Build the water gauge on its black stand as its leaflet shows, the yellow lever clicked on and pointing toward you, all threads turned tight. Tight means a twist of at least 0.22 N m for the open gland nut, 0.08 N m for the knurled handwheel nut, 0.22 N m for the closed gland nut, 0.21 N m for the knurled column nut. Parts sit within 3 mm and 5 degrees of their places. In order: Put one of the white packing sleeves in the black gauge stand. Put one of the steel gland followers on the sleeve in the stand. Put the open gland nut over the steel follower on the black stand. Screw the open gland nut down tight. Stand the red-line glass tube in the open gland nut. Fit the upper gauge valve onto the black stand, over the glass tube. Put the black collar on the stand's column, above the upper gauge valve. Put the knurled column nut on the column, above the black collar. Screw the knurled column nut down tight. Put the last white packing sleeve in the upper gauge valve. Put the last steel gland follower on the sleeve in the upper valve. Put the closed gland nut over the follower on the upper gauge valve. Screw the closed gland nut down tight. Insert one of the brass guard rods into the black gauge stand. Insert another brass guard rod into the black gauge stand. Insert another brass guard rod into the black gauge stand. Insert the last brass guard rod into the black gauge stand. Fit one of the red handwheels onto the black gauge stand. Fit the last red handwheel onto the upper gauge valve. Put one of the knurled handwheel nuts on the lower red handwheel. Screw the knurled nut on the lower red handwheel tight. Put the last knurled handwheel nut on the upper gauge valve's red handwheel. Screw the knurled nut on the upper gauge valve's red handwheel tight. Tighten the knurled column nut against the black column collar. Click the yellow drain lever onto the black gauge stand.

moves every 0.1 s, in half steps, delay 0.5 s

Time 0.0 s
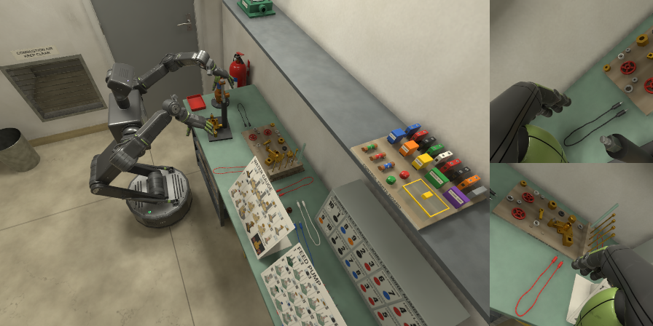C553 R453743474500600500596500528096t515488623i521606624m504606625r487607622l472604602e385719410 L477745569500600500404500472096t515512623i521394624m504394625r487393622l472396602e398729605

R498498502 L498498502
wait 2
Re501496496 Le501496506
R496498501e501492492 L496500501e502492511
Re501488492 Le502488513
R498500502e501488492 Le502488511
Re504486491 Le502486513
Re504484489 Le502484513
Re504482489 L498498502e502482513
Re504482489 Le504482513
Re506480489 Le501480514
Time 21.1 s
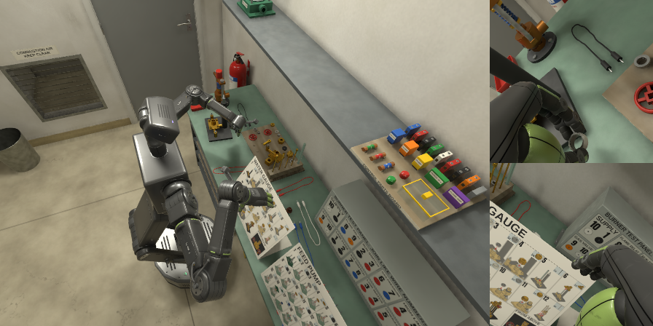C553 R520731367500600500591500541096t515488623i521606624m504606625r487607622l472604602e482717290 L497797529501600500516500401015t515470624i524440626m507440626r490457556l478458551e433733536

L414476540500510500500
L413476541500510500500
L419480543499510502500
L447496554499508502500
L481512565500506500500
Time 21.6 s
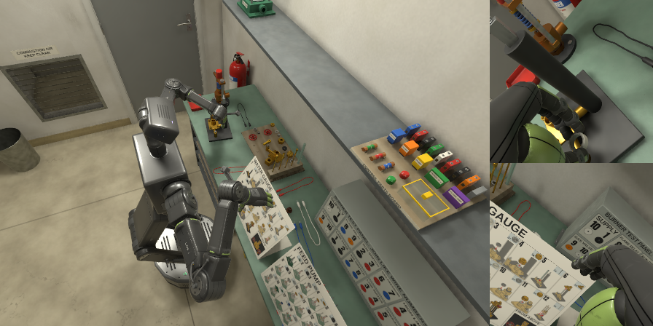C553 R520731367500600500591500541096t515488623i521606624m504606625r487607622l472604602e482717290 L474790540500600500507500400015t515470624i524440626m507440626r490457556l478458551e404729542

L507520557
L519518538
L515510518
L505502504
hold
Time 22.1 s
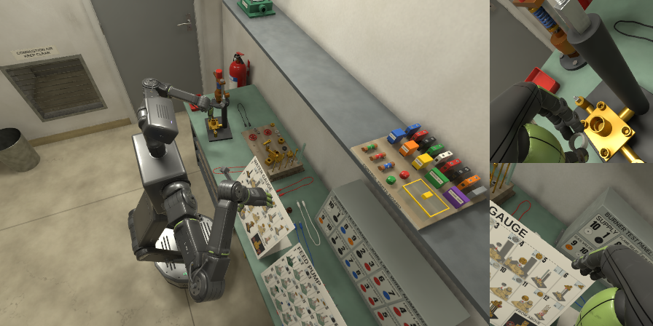C553 R519731367500600500591500541096t515488623i521606624m504606625r487607622l472604602e482717290 L457788554500600500499500400015t515470624i524440626m507440626r490457556l478458551e381728538

hold
L499498497
hold
L501498496
hold
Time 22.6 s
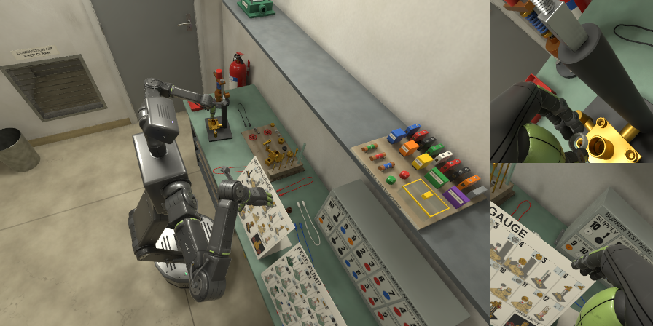C553 R520731367500600500591500541096t515488623i521606624m504606625r487607622l472604602e482717290 L460791560500600500498500400015t515470624i524440626m507440626r490457556l478458551e384728539

hold
hold
L499514502499500497500
L501528504499500496500
L500532506499500496500
L501526504499502496500
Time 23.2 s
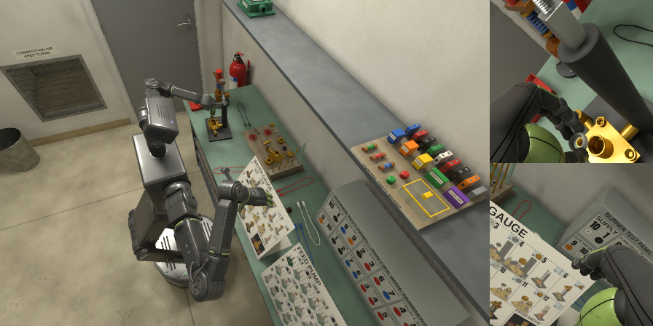C553 R520731367500600500591500541096t515488623i521606624m504606625r487607622l472604602e482717290 L460791559500600500499500400015t515470624i524440626m507440626r490457556l478458551e384728539

L499514502
L498502499501500498500
hold
hold
L498498499
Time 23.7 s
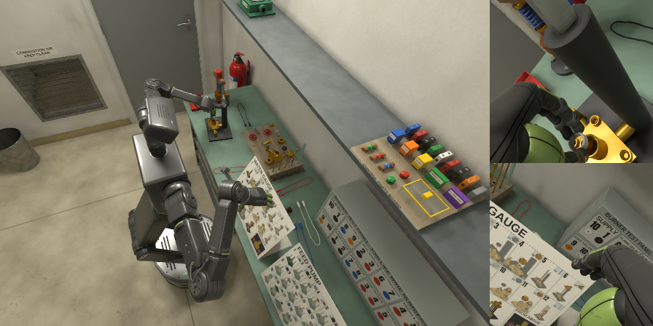C553 R520731367500600500591500541096t515488623i521606624m504606625r487607622l472604602e482717290 L461798560503600499498499400015t515470624i524440626m507440626r490457556l478458551e384729539

hold
hold
L497498501
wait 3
L501504498
L501508498
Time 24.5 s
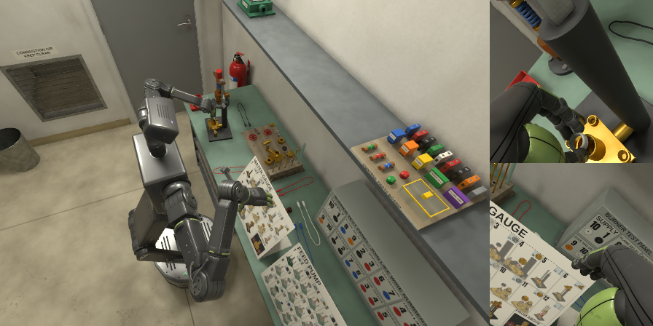C553 R520731367500600500591500541096t515488623i521606624m504606625r487607622l472604602e482717290 L461798560504600499498499400015t515470624i524440626m507440626r490457556l478458551e383729538

L501514498
L501516498
L501514498
L499510497
hold
hold
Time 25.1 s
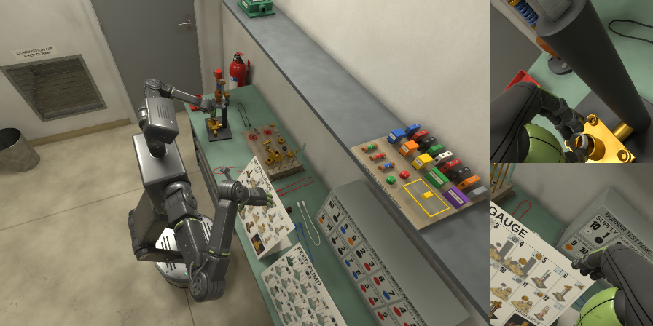C553 R520731367500600500591500541096t515488623i521606624m504606625r487607622l472604602e482717290 L461800561504600499498499400015t515470624i524440626m507440626r490457556l478458551e384729539

hold
L499502497
L499500497t500490497i500505498m499504499
L499500497t500497499i500502499m500501499
L499500497t500501500i500499500m500499500
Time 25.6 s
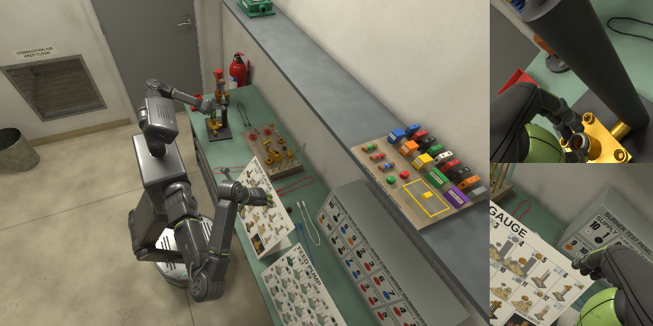C553 R520731367500600500591500541096t515488623i521606624m504606625r487607622l472604602e482717290 L461802561504600500498500400015t516470625i524440626m507440625r490457556l478458551e385729539

Lt500503500i499496500m500497500
Lt500505500i500494500m500495500
Lt500507500i500489500m500490501r500502504l501502503
Lt500504500i500493500m500489501l500501503
Lt500501500m500495501r500502507l500501504
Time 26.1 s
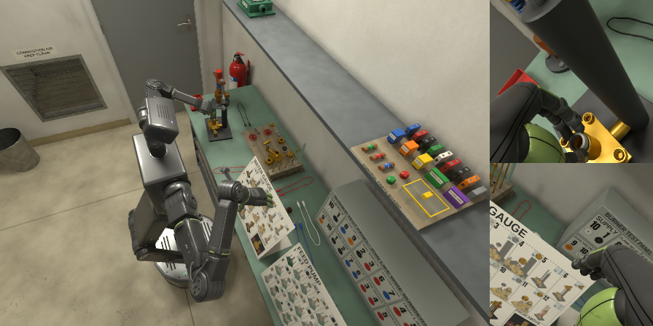C553 R520731367500600500591500541096t515488623i521606624m504606625r487607622l472604602e482717290 L461802560504600499498500400016t516471625i524440625m506440625r490457556l478458551e385729539

L500496500m500499500l500501502
L500488500r500500503l501502504
L499478497m500501500r500500502
L499470497r500500502l501501503
L500464500
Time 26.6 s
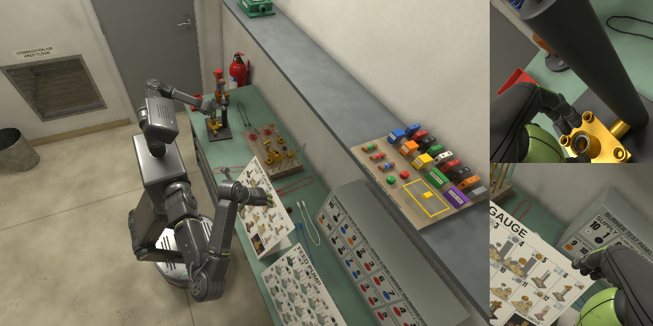C553 R520731367500600500591500541096t515488623i521606624m504606625r487607622l472604602e482717290 L461802560504600499498499400033t515478625i524430626m506429625r490459559l478459553e385729539

L500468500r500500502l500500502
L499478497
L498488499
hold
hold
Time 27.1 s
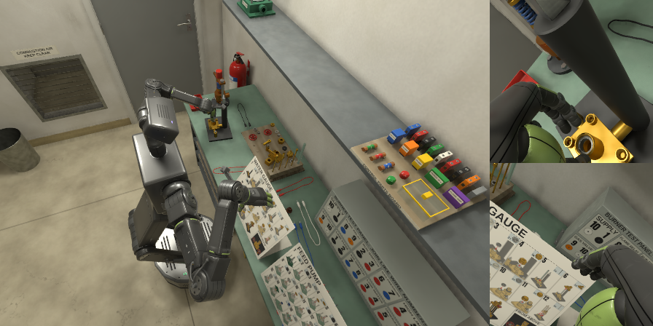C553 R520731367500600500591500541096t515488623i521606624m504606625r487607622l472604602e482717290 L461797560504600499498499400032t516477625i524430626m506430626r490459564l479461558e383729538

hold
L501474498t499503500i500497500m500497500
L501446498
L499420497
L498404499t500501500
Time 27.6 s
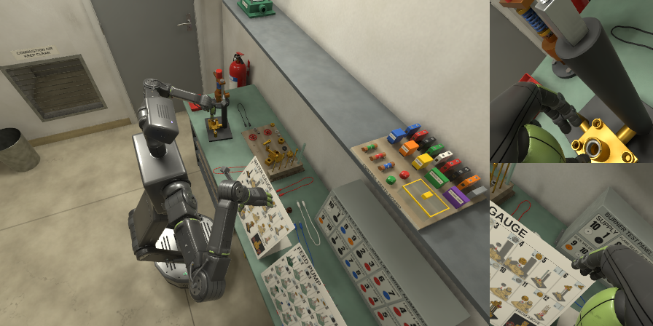C553 R520731367500600500591500541096t515488623i521606624m504606625r487607622l472604602e482717290 L461793560504600499498499400032t516477625i524430626m506430626r490459566l479461560e383728538

L500396500
L501396498
L501394498
L503396499e520482504
L511398499500502500500e532478506
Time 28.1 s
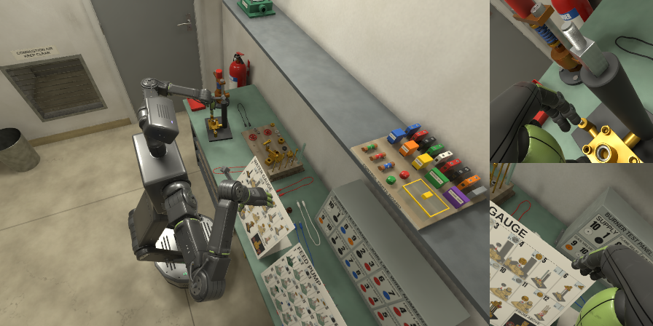C553 R520731367500600500591500541096t515488623i521606624m504606625r487607622l472604602e482717290 L461777560504600499498500400037t515480625i524427626m506427626r490459566l479461560e381727538

L525402500500508500500e544470508
L552424500499516502500e560470511
L578450498501524503500
L595484497502528501500
L599508498502530501500
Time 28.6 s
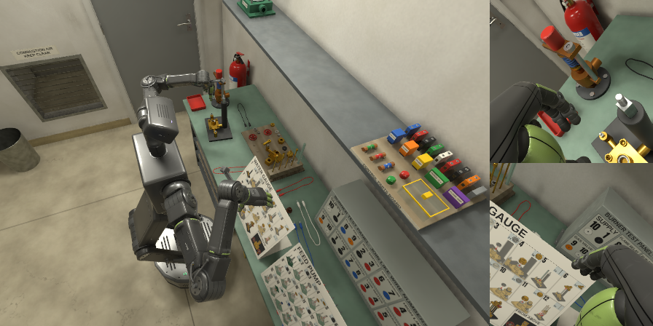C553 R520731367501600500591500541096t515488623i521606624m504606625r487607622l472604602e483717290 L462749560504600499497500400037t515480625i524427626m506427626r490459566l479461560e385723539

L590534500502528501500
L582554499500524500500
L568572499501520498500
L557584499503518499500
L551588499503516499500
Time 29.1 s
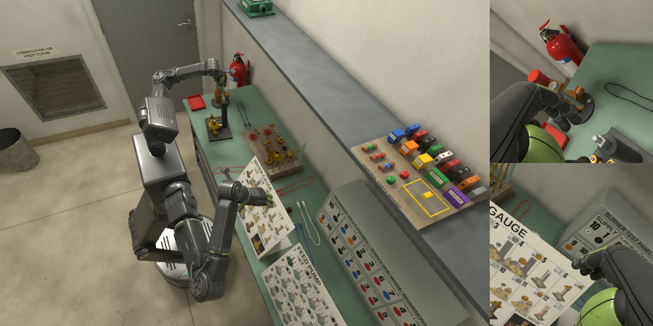C553 R520731367500600500591500541096t515488623i521606624m504606625r487607622l472604602e483717290 L483739560502600499475499403037t515480625i524427626m506427626r490459566l479461560e403717541

L549590499501516498500
L549592499500516500500
L549590499500516500500
L549590497503516499500
L549590499503516499500
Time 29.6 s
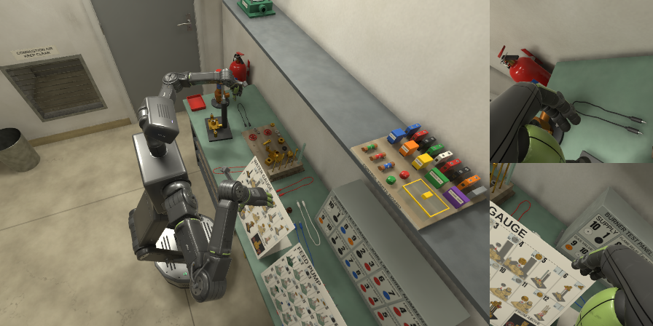C553 R520731367500600500591500541096t515488623i521606624m504606625r487607622l472604602e483718290 L502758560501600499457500410037t515480625i524427626m506427626r490459566l479461560e414721541

L549590499501516498500
L548588501501516498500
L549588499502516501500e551530479
L549586499502514501500
L538568500503512499500
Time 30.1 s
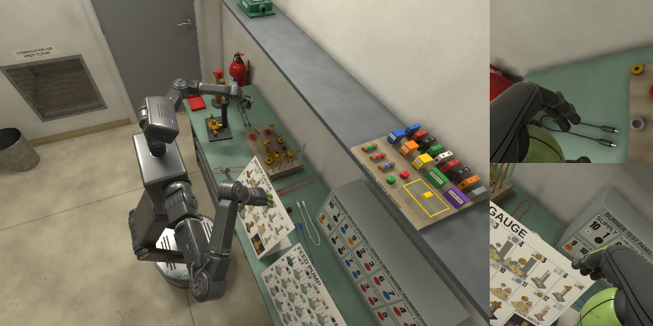C553 R520731367500600500591500541096t515488623i521606624m504606625r487607622l472604602e483718290 L516783559500600499443499418037t515480625i524427626m506427626r490459566l479461560e425730539

L523546499501508498500
L508522501501504498500
L500506500
hold
hold
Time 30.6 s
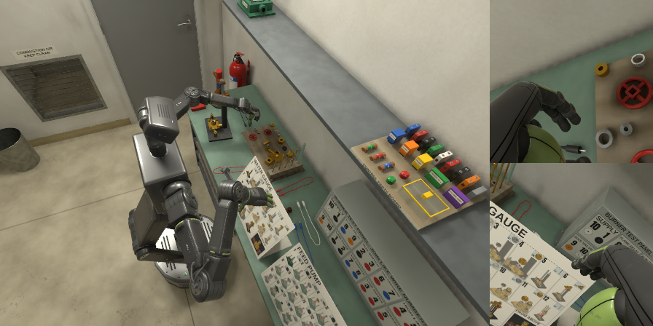C553 R520731367500600500591500541096t515488623i521606624m504606625r487607622l472604602e483718290 L530806559499600500432499426037t515480625i524427626m506427626r490459566l479461560e439739533

L500510500
L502524501
L501538498
L501544498
L501538498
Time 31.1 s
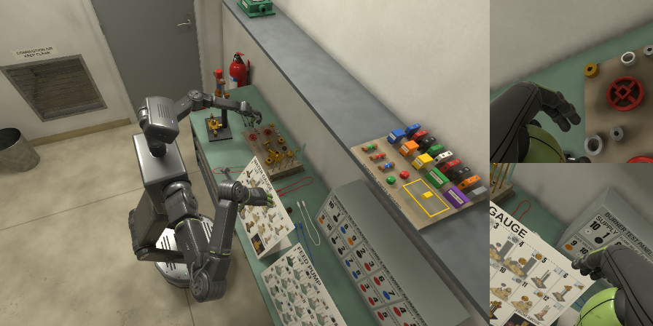C553 R520731367500600500591500541096t515488623i521606624m504606625r487607622l472604602e483718290 L531809559500600500431500428037t515480625i524427626m506427626r490459566l479461560e440740532

L498526499
L498512499
hold
hold
hold
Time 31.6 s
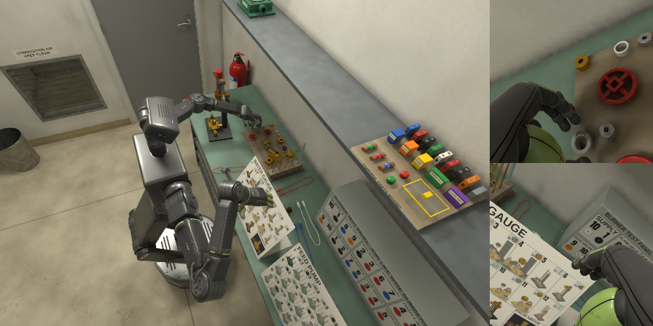C553 R520731367500600500591500541096t515488623i521606624m504606625r487607622l472604602e483718290 L532819559500600500431500427037t515480625i524427626m506427626r490459566l479461560e443745529

L497496501
L497494501t500494500i500505500m500506500
hold
L498494499t500494500i500506500
Lt500495500i500506500m500506500
Lt500495500i500506500m500506500
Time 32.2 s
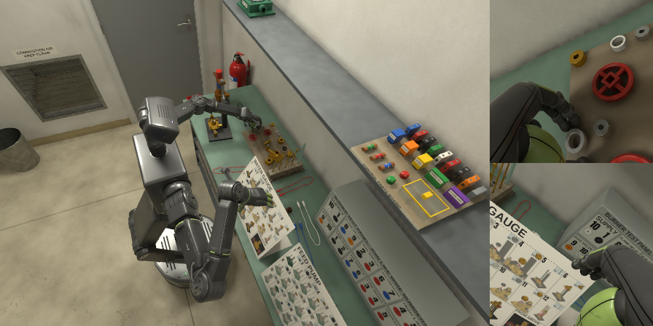C553 R520731367500600500591500541096t515488623i521606624m504606625r487607622l472604602e483718290 L532821559500600500431500427037t515480625i524427626m506427626r490459566l479461560e444746529

L498498499t500498500i500506500
Lt500497499i500502499m500502499
Lt501492498i499502499m500503498r500500499l500500499
Lt501486496i499503498m500504497r500500497l501500497
Li499505499m500505498
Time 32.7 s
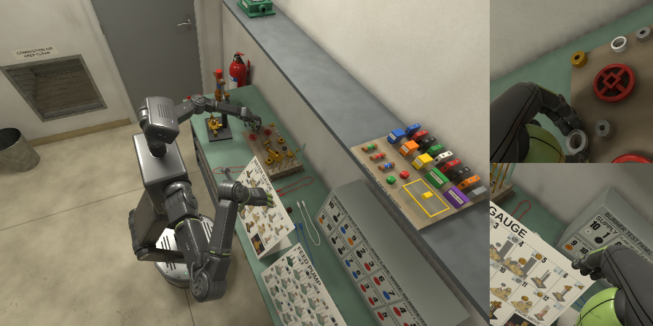C553 R520731367500600500591500541096t515488623i521606624m504606625r487607622l472604602e483718290 L532820559500600500431500427023t515473625i524435626m506435626r490459566l479461560e443746529

Lt501487497m500506498r500500497
L498492499i499506498r499500497l501500497
L498484499t500489497i499507498
L498474499r500500497
L498468499r500499497l500500498
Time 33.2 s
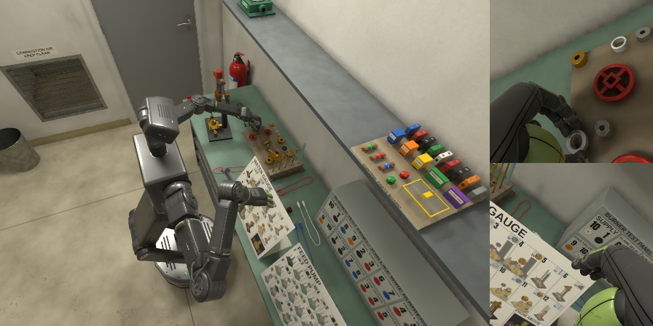C553 R520731367500600500591500541096t515488623i521606624m504606625r487607622l472604602e483718290 L532820559500600500431500427021t515472624i524435625m506435625r490459564l479461557e443746529

L498460499
L498458499
L497470501t501488497i499505499r500499498l500499499
hold
hold
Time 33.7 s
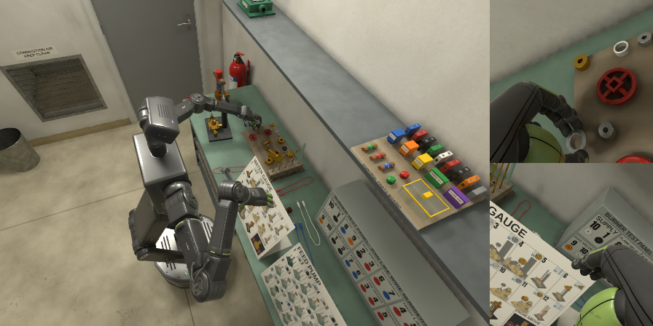C553 R520731367500600500591500541096t515488623i521606624m504606625r487607622l472604602e483718290 L532816559500600500431500427021t515472624i524436625m507436625r490459560l479461554e442744530

Li499506498r500499498l500499499
L496496499
L484478499
L468456500
L453436502l500499499
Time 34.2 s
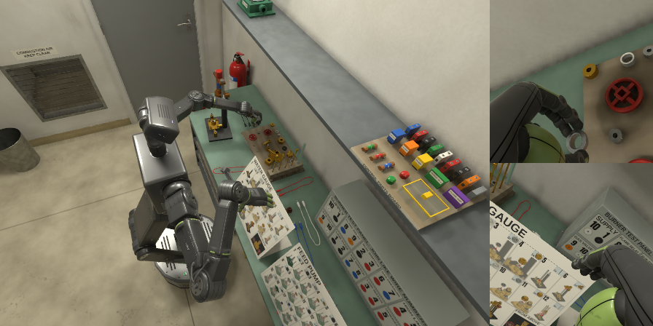C553 R520731367500600500591500541096t515488623i521606624m504606625r487607622l472604602e483718290 L532810559500600500431500427021t515472624i524436626m507436625r490458557l479460552e441741532

L441422500
L437414499
L437414499497502501500
L439414499
L439414501
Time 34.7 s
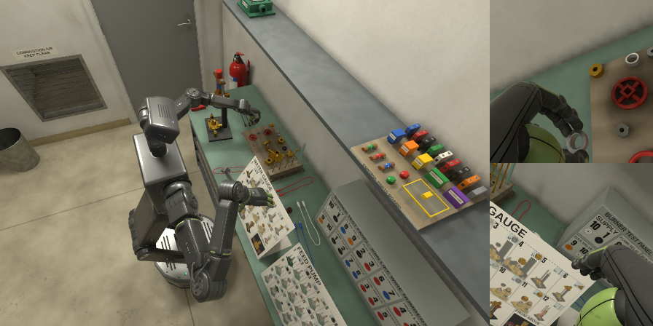C553 R520731367500600500591500541096t515488623i521606624m504606625r487607622l472604602e483718290 L526802559500600500431500427021t515472624i524436625m507436625r490457556l478459551e434737536

L439414499500502500500
L439414499
L437414499
L437414501
L437416501497502501500
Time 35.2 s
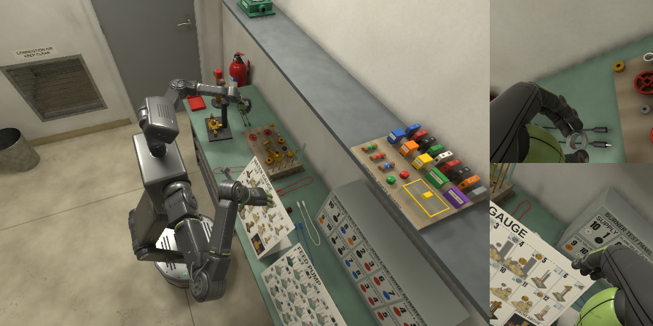C553 R520731367500600500591500541096t515488623i521606624m504606625r487607622l472604602e483717290 L510779559500600500431500428021t515472624i524436625m507436625r490457556l478458550e415727541

L437418501
L429426500
L418436499500502500500
L408454500
L401470500
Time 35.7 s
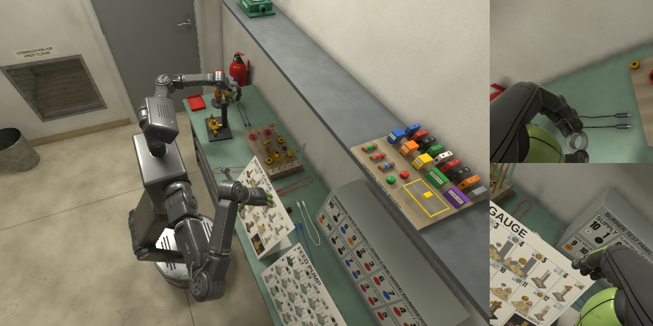C553 R520731367500600500591500541096t515488623i521606624m504606625r487607622l472604602e483717290 L493756560501600500430500429021t515472624i524436625m507436625r490457556l478458550e399723541

L398488499499502502500
L401508500
L414538500
Re500500500 L431564499498502499500e424528457
L458584499e441524462
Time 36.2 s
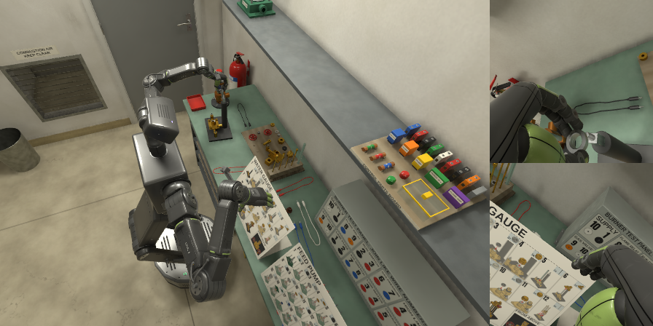C553 R520731367500600500591500541096t515488623i521606624m504606625r487607622l472604602e483717290 L470742560501600500429501430021t515472624i524436625m507436625r490457556l478458550e381723538

L481596500500500500500e460514473
L494602500e473504479
L500602500e485500489
L509598499e499498497
L515600499
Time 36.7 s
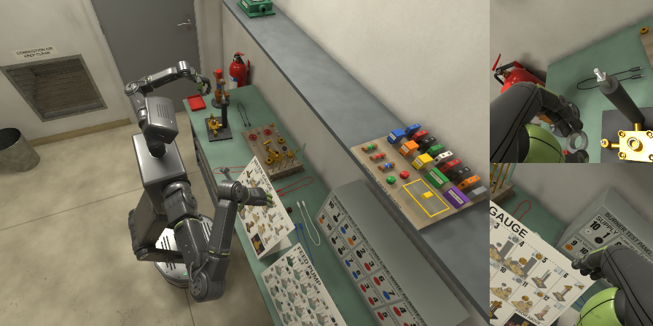C553 R519731367500600500591500541096t515488623i521606624m504606625r487607622l472604602e483717290 L449754560501600499428500431021t515472624i524436625m507436625r490457556l478458550e360729527

L536588499
L551580499
L551558499
L538538500
L519516500
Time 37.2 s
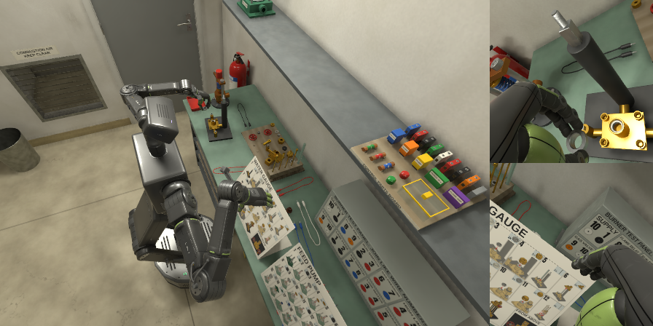C553 R520731367500600500591500541096t515488623i521606624m504606625r487607622l472604602e483718290 L450782560500600500428500431021t515472624i524436625m507436625r490457556l478458550e358729526

hold
hold
hold
hold
hold
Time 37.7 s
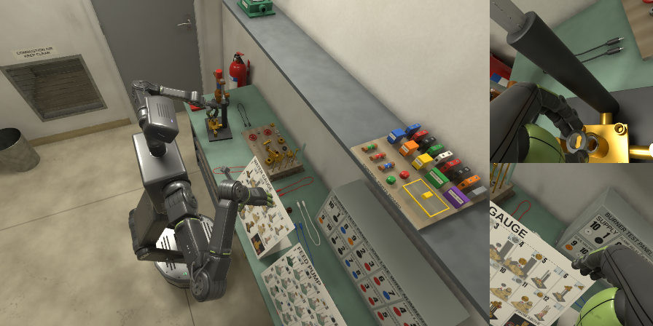C553 R520731367500600500591500541096t515488623i521606624m504606625r487607622l472604602e483718290 L461797560500600499428500431021t515472624i524436625m507436625r490457556l478458550e369728533

L503498499
hold
hold
hold
L498504499
L498510499
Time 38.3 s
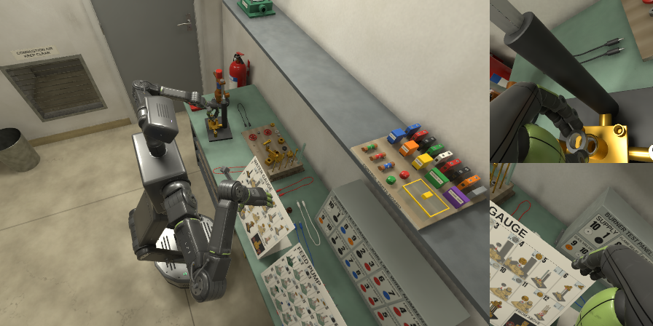C553 R520731367500600500591500541096t515488623i521606624m504606625r487607622l472604602e483718290 L461797560500600499428500431021t515472624i524436625m507436625r490457556l478458550e369728533

L499518497
L499522497
L498518499
L500510500
L498506499
hold
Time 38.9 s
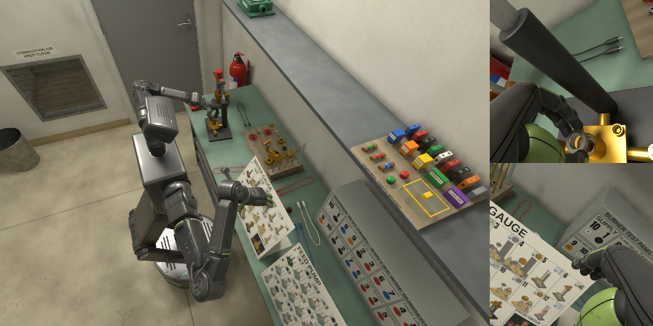C553 R520731367500600500591500541096t515488623i521606624m504606625r487607622l472604602e483718290 L461799560500600499428500431021t515472624i524436625m507436625r490457556l478458550e370728533

hold
L500500500
Lt500491498i499504499m500504499
Lt500497500i500501500m500501500
Lt500501500i500499500m500499500
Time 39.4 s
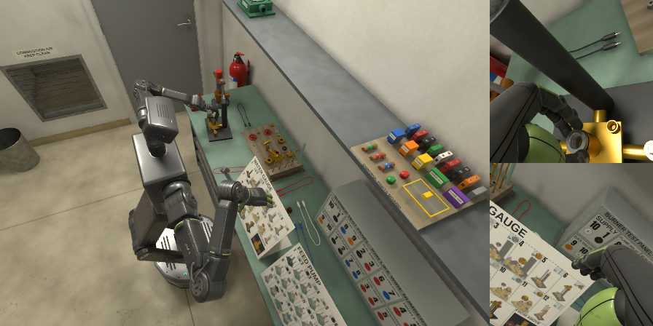C553 R520731367500600500591500541096t515488623i521606624m504606625r487607622l472604602e483718290 L461802560501600500428500431021t516472624i524436625m507436625r490457556l478458550e371728534

L498500499t500503500i500497500m500497500
Lt500505500i500495500m500495500
Lt500506500i500492500m500492500r500502504l500501503
Lt500504500i500494500m500494500r500501503
Li500497500r500502507l501502506
Lt499500500r500501504l501501503
hold
L500496500r500500502l500500502
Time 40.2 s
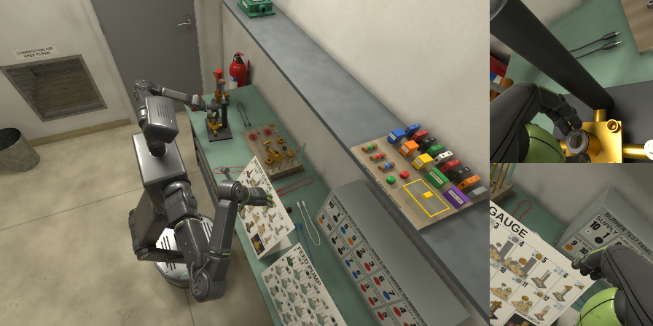C553 R520731367500600500591500541096t515488623i521606624m504606625r487607622l472604602e483718290 L461803560500600499428500431031t516477625i524431625m507431626r490458556l478459551e371728534

L500488500
L500478500r500500502
L501470498r500500502l500500502
L501464498
L501468498r500500502
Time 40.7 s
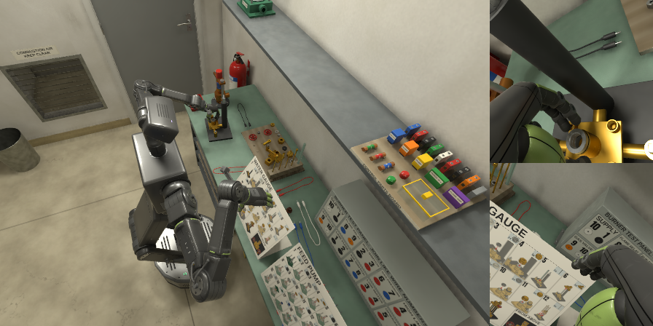C553 R520731367500600500591500541096t515488623i521606624m504606625r487607622l472604602e483718290 L461802560500600499428500431036t515479625i524428625m507427625r490460562l479460556e371728534

L498478499l501500501
L498488499
hold
hold
hold
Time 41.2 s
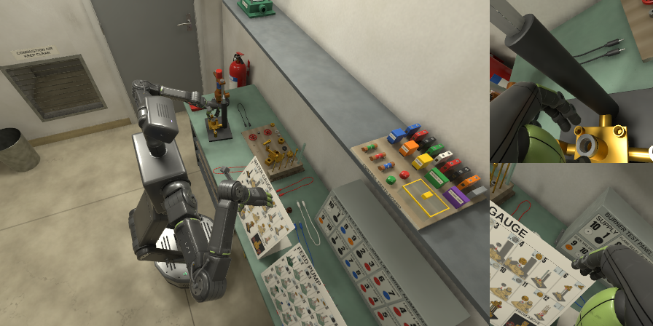C553 R520731367500600500591500541096t515488623i521606624m504606625r487607622l472604602e483718290 L461795560500600500428500431036t515479625i524428625m507427625r490460565l478461559e369727533

hold
L501500498
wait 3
L484482499t500507500i500493500m500493500
L468462500e463512478
L460440506e456514473
L465428512
L504430527i500499500
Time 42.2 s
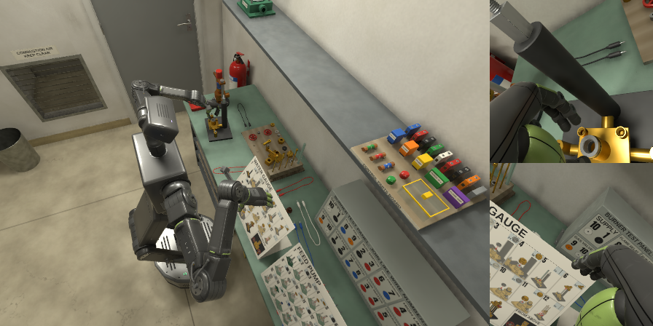C553 R520731367500600500591500541096t515488623i521606624m504606625r487607622l472604602e483718290 L461794560500600500428500431036t515479625i524428625m507427625r490460566l479461560e369727533

L548442541500498500500
L575452547
L579456548501498503500
L578456546
L574456545500498500500
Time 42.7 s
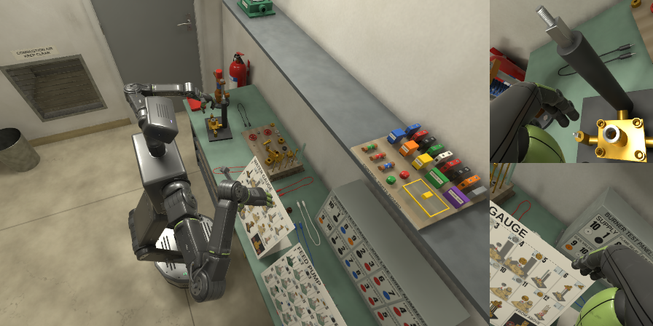C553 R519731367501600500591500541096t515488623i521606624m504606625r487607622l472604602e483718290 L454779563501600500428500431050t515486625i524421625m507420626r490460566l479461560e362729529

L574454545501496498500
L570456543
L557464533
L539474523502498501500
L517486512
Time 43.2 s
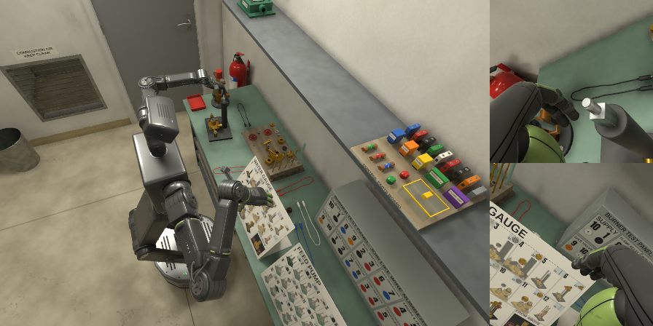C553 R520731367500600500591500541096t515488623i521606624m504606625r487607622l472604602e483718290 L475767576500600499429499430050t515486625i524421625m507420626r490460566l479461560e384724539

hold
L496496499
hold
L499498497
hold
